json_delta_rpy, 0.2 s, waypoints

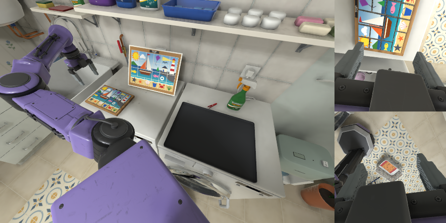R 258 -561 464, 0 0 -100, 0 -100 0, 94. L 113 787 190, 4 -7 -100, -91 -42 -1, 94. Base. Head 50 52. Camera 98 58 609, 39 47 -79, 77 -64 0

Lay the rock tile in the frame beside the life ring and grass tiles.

{"right": {"position": {"x": 0.1, "y": -0.1, "z": 0.0}}, "left": {"position": {"x": -15.3, "y": 30.3, "z": 3.4}, "rotation": {"roll": 3.8, "pitch": 2.1, "yaw": 0.1}}, "head": {"pan": -0.1, "tilt": 0.0}}
